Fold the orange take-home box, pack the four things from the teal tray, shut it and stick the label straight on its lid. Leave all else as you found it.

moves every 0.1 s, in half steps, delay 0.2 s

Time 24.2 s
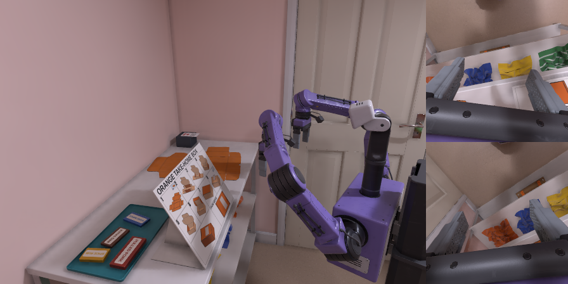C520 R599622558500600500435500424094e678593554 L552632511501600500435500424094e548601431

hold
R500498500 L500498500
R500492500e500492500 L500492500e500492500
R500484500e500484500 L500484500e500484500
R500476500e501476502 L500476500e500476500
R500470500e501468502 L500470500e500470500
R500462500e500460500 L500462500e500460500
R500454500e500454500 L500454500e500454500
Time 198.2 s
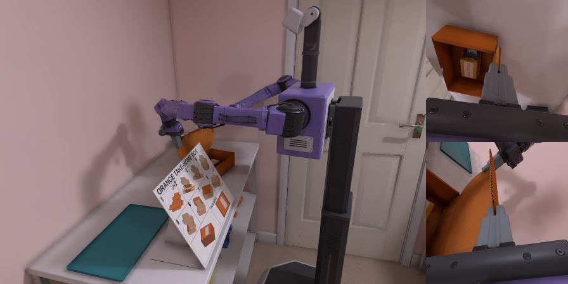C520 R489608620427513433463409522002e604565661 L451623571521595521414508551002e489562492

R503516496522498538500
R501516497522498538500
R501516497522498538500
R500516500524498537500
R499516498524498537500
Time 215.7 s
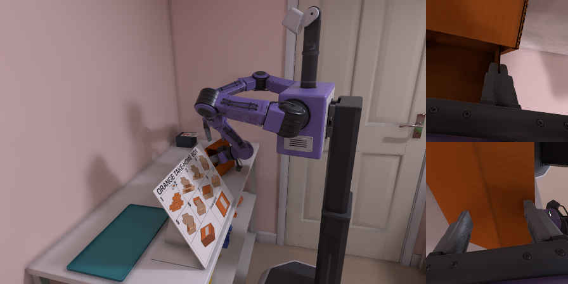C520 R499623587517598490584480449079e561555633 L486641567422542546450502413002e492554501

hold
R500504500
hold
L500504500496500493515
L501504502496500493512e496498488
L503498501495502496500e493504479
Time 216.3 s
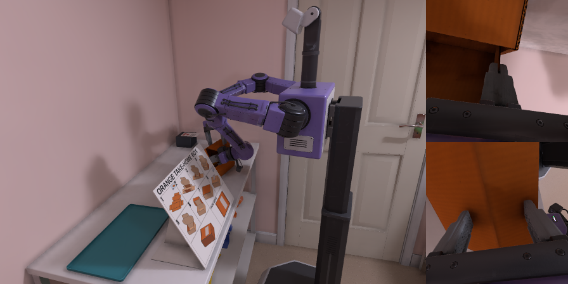C520 R499627586517598490584480450079e561557633 L486641566421541546450502413002e492555502

L519486485493502490500e486502453
L533472469488502481486e486492426
L517456455483500473500e492456400
R502500499501500502500 L488450452479502468500e509426393
L470450461478502467500
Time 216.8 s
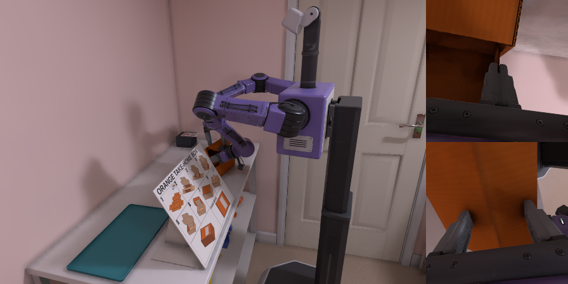C520 R499628586518598490584480450079e561557633 L489640564425549544450501414002e490555494

L466456475478498462500
L465462489478494459500
L460462494477488456500
L455460497479486461500
R511534508 L449464502480488463500
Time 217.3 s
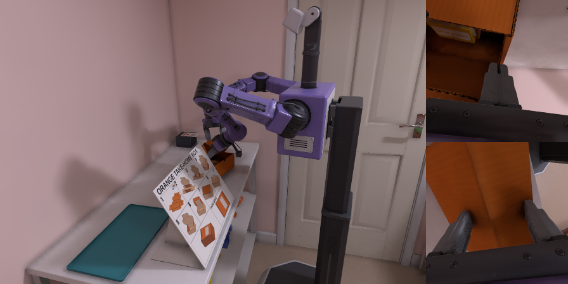C520 R498624585515598487584480449080e561556633 L487632558443573537444499417003e493540476

R512536505 L433474515487486462500
L418486532497488461500e489522506
L404500546504486460500e477546517
R522538495501494488494 L399514558505486461500e472560537
R527542488504492495500 L404530567506484465500
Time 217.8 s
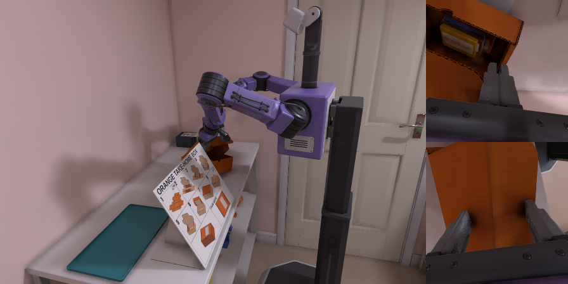C520 R496623587511599489584485447082e562555634 L479628560472591529442508419005e495538471

R532544483509490504490e505514509 L409546573514484470500
R500500500497498499500e500502500 L516490483495496512500e509474491
R501500493495496498505 L537478458
R499498498496498497500
hold
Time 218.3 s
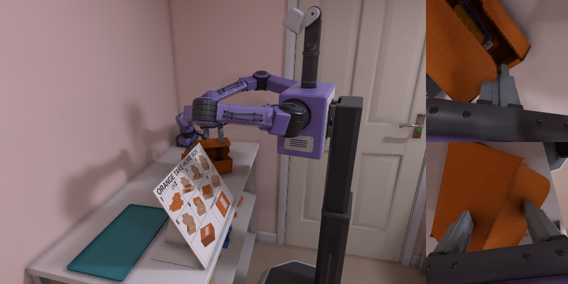C520 R496624589508599493582490444075e562554634 L467633570503592539444534424005e489555473

R497504504
hold
hold
hold
L488484490498492492500
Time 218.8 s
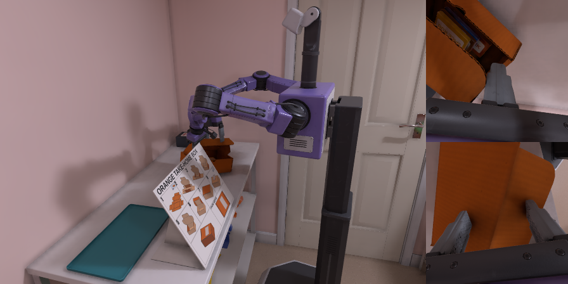C520 R495624589510599491582487445084e562554634 L471630566489594532441520421000e492546472

L470472482497486481500
L447472481496480471500
L435484484496476466500
L423498491495476464500
L421508496495476464500
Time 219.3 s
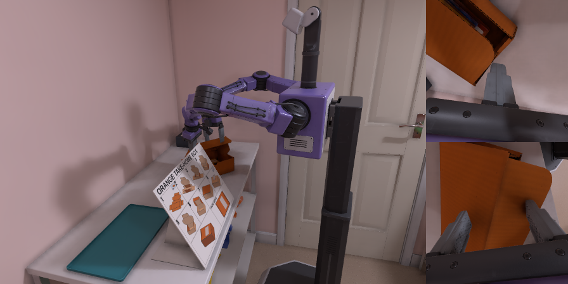C520 R496624589509599492582487445083e562554634 L468626564493595531448523418000e492546470

L431522502495476464500
L449538507496476466500e487558561
L478564509498478470500e490564550
L504586512498480474500e494564540
L521598514498484479500e497564533
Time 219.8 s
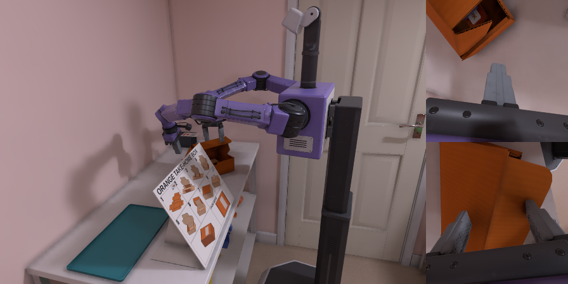C520 R495624589509599492582488445083e562554634 L450629562518594528475532408000e489555482

L526598516499486480500
L525590514498486483500
L521574509497488486500
L513544507498492492500
hold
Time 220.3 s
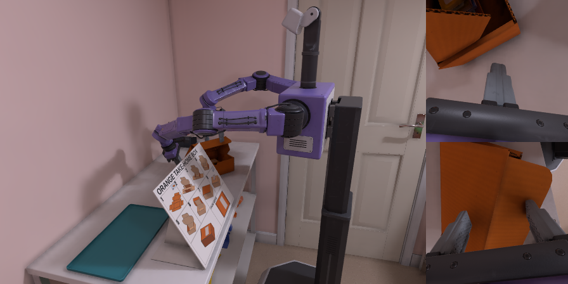C520 R495624589509599492582488445083e562554634 L454650565532590529494533406000e488570491

L500502500
hold
hold
R504510498499498498490 L524500485
R508518498498498496500 L547500473
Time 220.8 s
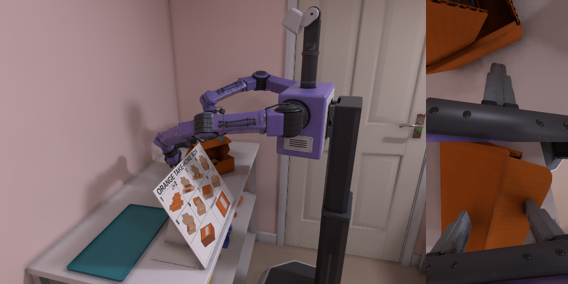C520 R495624589509599492582488445083e562554634 L455655566535589530498532405000e489574493

R512520496 L552500479
R512518493 L541500496501500497500
R511514499499498498500 L532500506497498495500
R507508505 L531500504494496492500
R505504509499496498500 L537498501491494491500
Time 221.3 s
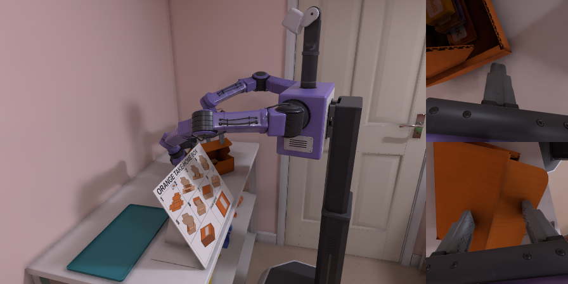C520 R497627588511599491583486445073e562555634 L463656563534589530499532405000e488569485

R506502508499496498500 L541500496490492489500e499494498
R506502508499496498500 L546500496489492488500e499500498
R506502508499496498500 L545500499489492488500
R505502509499496498500 L542500503489494488500
R505502509499496498500 L540500504489494488500
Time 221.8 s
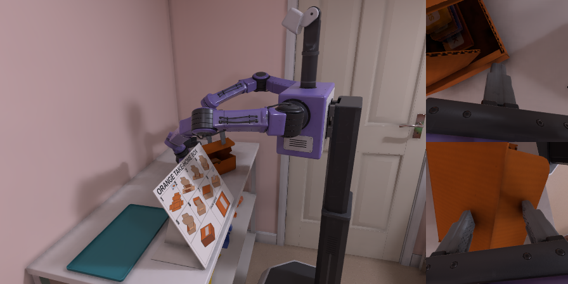C520 R499628590513599491584484448073e563556636 L471656563539588526506526403000e487568485

R504502507499498498500 L533500503492494489500
R503502505499498498500e499510503 L527500504494494492500
L514500501
hold
hold
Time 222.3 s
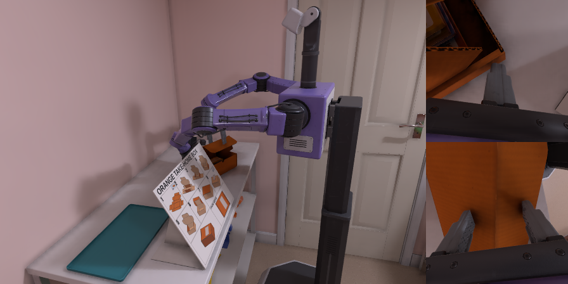C520 R500628591515598490585482450073e563556636 L479655563545587521513517402000e488567486

R505502502500500500504 L513500500491496496500
R508504502501500502500 L525498500484492491500
R514506504 L536496504481490485500
R516506505 L538496507484490483500
R515506503503500501500 L535494506487490484500
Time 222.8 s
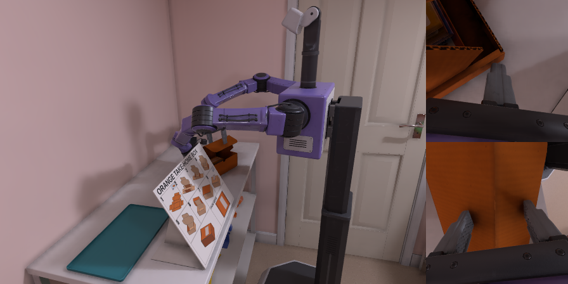C520 R500629591515598490585482450078e564557637 L482655563547586518516512402000e488566488

R513504502 L532496506488490486500
R507504501 L525498505492492489500
R505502502 L514496504
R503502501 L485486506501502502500
L458474511508508511500
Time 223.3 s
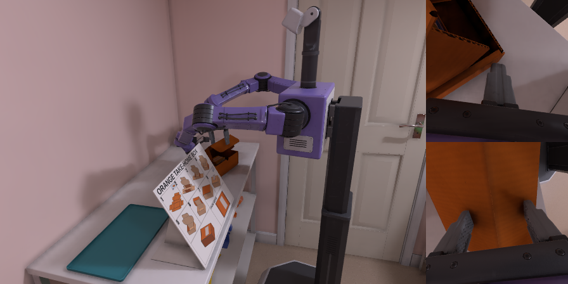C520 R503630592514599492585484450078e566556639 L490654564556582513524499403000e488566492

L425466526515514519500e502498512
L406466541518518525500
L397472552519520526500
L401478561519522528500
L423488559520522530500
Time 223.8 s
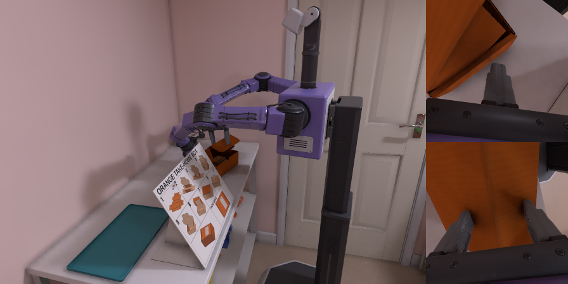C520 R504630593514599492585484450078e566556639 L478649568549586515517507402000e489565495

L447496549520522530500
L470502536523522531500
L481504528523522531500
L486504525523522531500e491490478
L485504524522522529500e493494474
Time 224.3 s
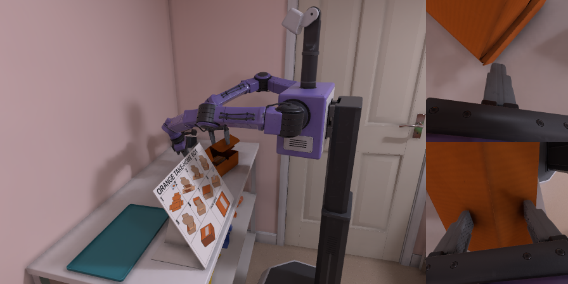C520 R504630593514599492585484450078e566556639 L462646580532592522496525403000e491568505

L488504524522522529500e492498477
L491504525522522529500
L493504526520522530500
L493504526518520526500
L497504520516516521500
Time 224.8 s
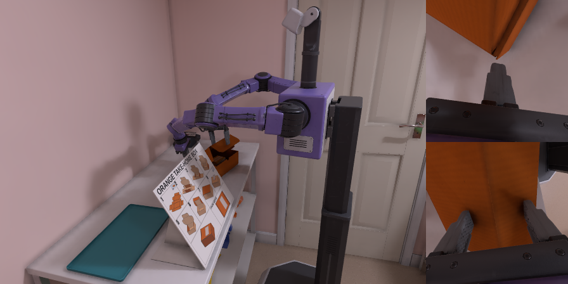C520 R504630593514599492585484450078e566557639 L459647586515593534471537412000e490566499

L499504514512510514500
L498502508506506508500
hold
hold
hold
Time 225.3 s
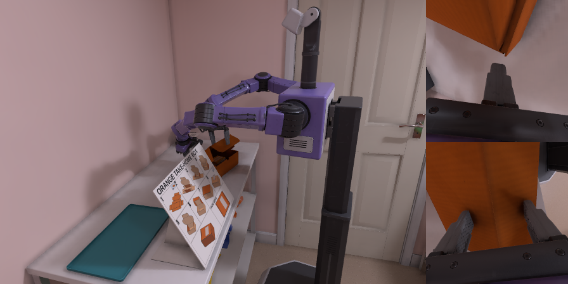C520 R504630593514599492585484450078e566557639 L458648590505590544455541421000e489566497

L506508508
R500502500501500502503 L512516519500502500500
R503510501506504511500 L518522529500504500500
R504518500513508520492 L521522532500506500500
R504518500516508526500 L521518523
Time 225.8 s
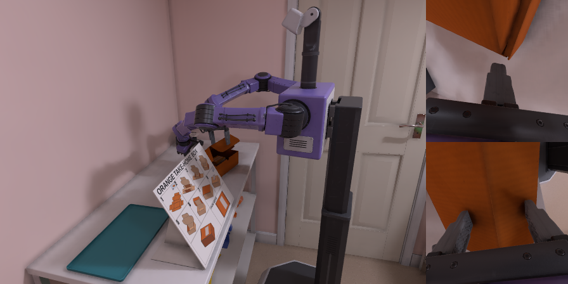C520 R504630593513599492585485450081e566557639 L459650593506590544454541421000e490567499

R504516498517504527497 L520512512501504502500
R502512499517500527500e512492510 L514506501
R500514500516500526497e508496507 L512502496
R498514501516500526500e504496503 L506500494
R496514502518500526497e502492499
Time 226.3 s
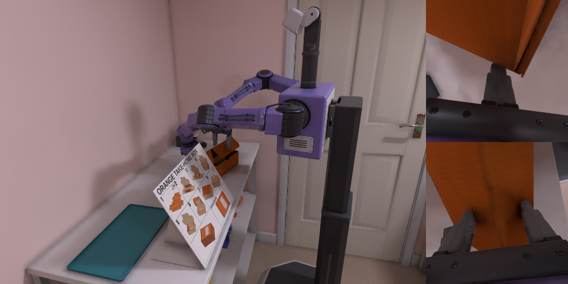C520 R504633592492600505584509446067e569554642 L464653596506590544451541423000e491569503

R496514502519500528500e498492496
R497514504519500528497e497492495
R497512504519500528500e494492492
R497512504520500530496e490496489
R496512505520500530500
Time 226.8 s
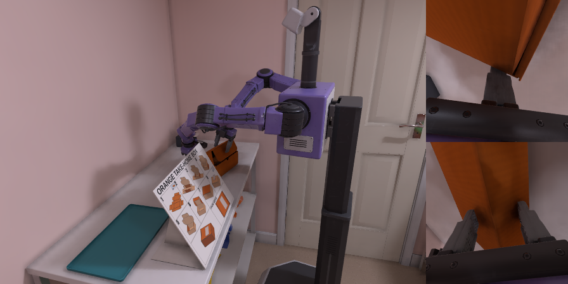C520 R504637593471594519579534449061e570552642 L464653596506590544451541423000e491568502

R495512503520500530500
R496516502518500526500
R500518500516500521500
R504520498510500515500
R505520497506500506497
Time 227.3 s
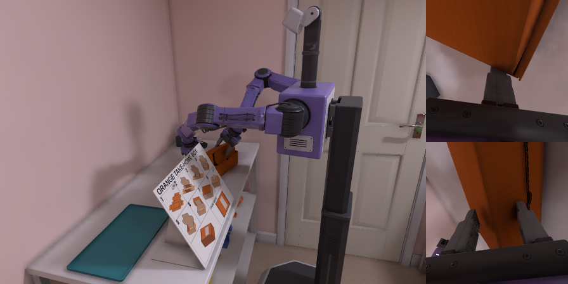C520 R504639593451581532568559456057e567552638 L464653596506590544451541423000e491568502

R505520497500500500500
R504516498497500495500
hold
hold
R500502500500500500497
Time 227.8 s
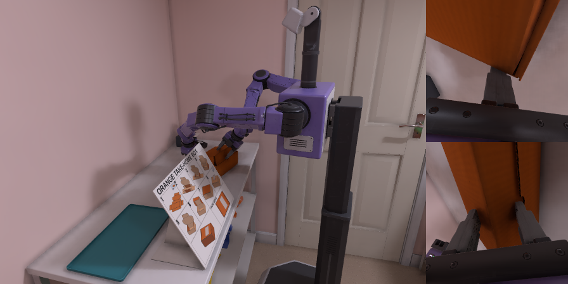C520 R505643592449579534567561457054e564553636 L464653596506590544451541423000e491568502

R500502500500500500496
hold
R500502500499500498503
hold
R498500501
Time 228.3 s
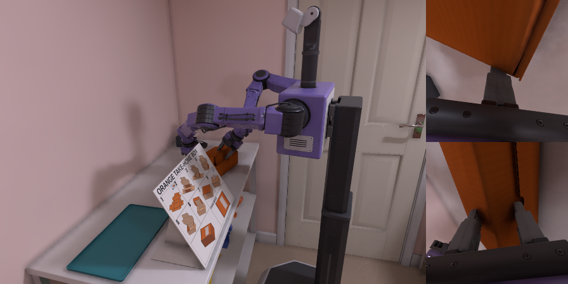C520 R505643592449579533567561457052e564554636 L464653596506590544451541423000e491568502

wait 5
R499500503
hold
hold
hold
R505500497495498491516e506506508
R511502494488498481500
R513502491483496473500
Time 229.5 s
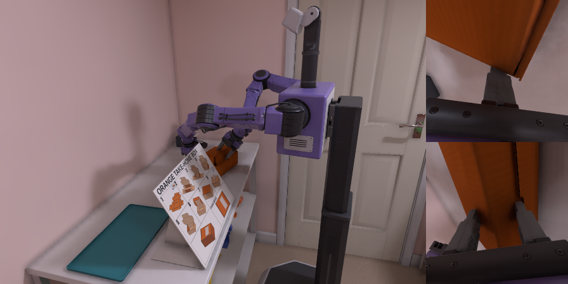C520 R505644592450580533567560457054e564554637 L464653596506590544451541423000e491568502

R515502490482496474518
R518504486482498475500
R522512486485500476506
R522520486487500480500
R519526488489500483500
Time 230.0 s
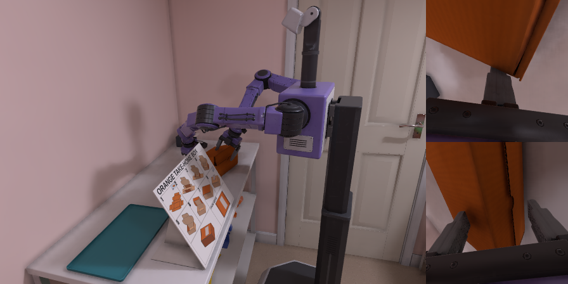C520 R508644590465591522578542453088e567554640 L464653596506590544451541423000e491568502

R514530493492500489500e496526502
R511530494495500491500e496526502 Le498508496
R505528497
R504526498
R502520499
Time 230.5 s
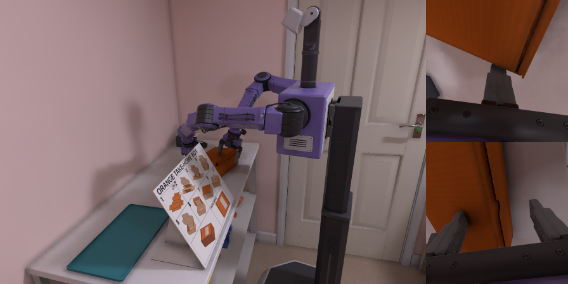C520 R511649588476596515582528450094e567557641 L464653596506590544451541423000e491568502

R502514499
hold
R502506499
hold
hold
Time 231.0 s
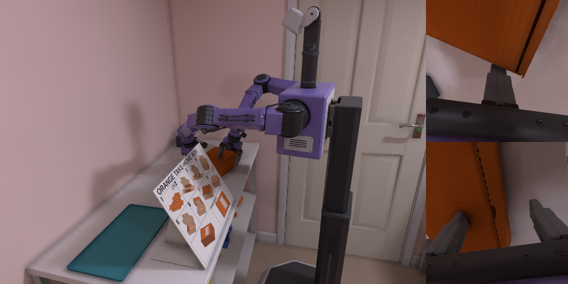C520 R512653588476596515582528450094e566559640 L464653596506590544451541423000e491569502

R503478501 L496470488
R506450508499500498460 L491440478500502500500
R517430527499500498460e545460533 L493426474497512504500
R533430550499500498460e565466545 L503436480495526507500
R544438570500500500476e584470555 L511446487492536511500
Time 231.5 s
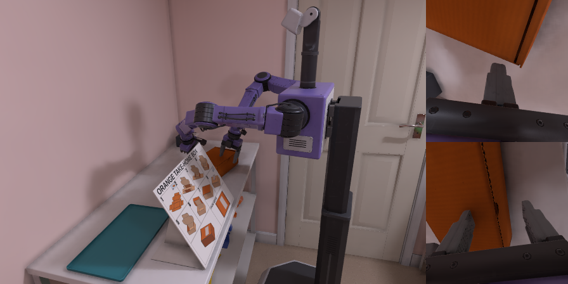C520 R512648589476596515582528450058e568557641 L463647593506590544451541423000e490565499

R544444579500500500500e592474553 L514454493490540512500
R540456572e587484545 L516456496490540512500
R533464557 L518456495490540512500
R520478534 L516456492490540512500
L516456492493542513500
